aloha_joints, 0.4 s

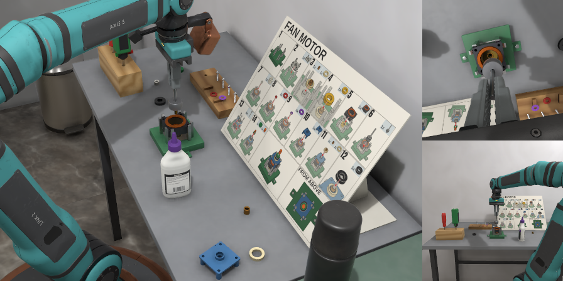R joints -13 -24 119 0 85 29, 404 82 178, 0 0 -100, 27 96 0, 7. Camera -248 -828 889, 50 60 -62, 77 -64 0
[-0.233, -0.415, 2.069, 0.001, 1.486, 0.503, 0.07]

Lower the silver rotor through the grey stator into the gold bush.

[-0.225, -0.427, 2.120, -0.001, 1.449, 0.499, 0.00]
